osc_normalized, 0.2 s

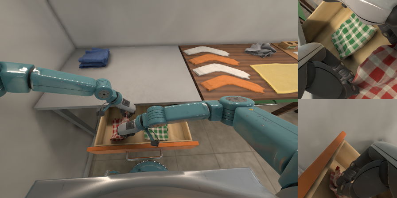R 311 104 782, 0 22 -98, 0 98 22, 0, tips 12 36 125, 21 45 124, 9 51 126. L 421 105 782, 0 21 -98, 0 98 21, 0, tips 16 -36 124, 21 -50 126, 6 -49 125. Base. Head -3 54. Camera 164 -4 1294, 58 -3 -81, -5 -100 0

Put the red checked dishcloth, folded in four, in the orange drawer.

[-0.001, -0.073, -0.061, 0.009, -0.004, 0.000, 1.00, 0.000, 0.000, 0.000, 0.000, 0.000, 0.000, 0.000, 0.000, 0.000, -0.003, -0.072, -0.064, 0.012, 0.001, 0.001, 1.00, 0.000, 0.000, 0.000, 0.000, 0.000, 0.000, 0.000, 0.000, 0.000, 0.000, 0.000, 0.000, 0.000, 0.000]
